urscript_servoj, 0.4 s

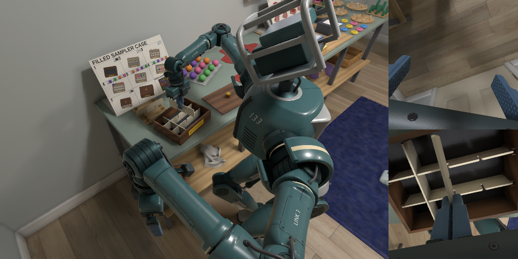R joints 120 74 -120 123 -79 86 89, 350 -310 120, -7 5 -100, -69 -73 1, 2. L joints 125 58 -103 106 -67 101 -131, 408 274 268, 0 0 -100, 0 100 0, 110. Torso joints 264. Base. Camera 314 570 842, -2 -70 -71, -100 6 -4
servoj([2.0918, 1.2931, -2.0914, 2.1427, -1.3827, 1.4948, 1.5595]) # right
rq_move(251) # right
servoj([2.1778, 1.0114, -1.7891, 1.8530, -1.1755, 1.7690, -2.2941]) # left
rq_move(0) # left
set_torso([0.264])
set_base([0.000, 0.000, 0.0000])

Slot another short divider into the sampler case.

servoj([2.0628, 1.2788, -2.1018, 2.1476, -1.4113, 1.4659, 1.5668]) # right
rq_move(255) # right
set_base([0.000, 0.000, 0.0004])
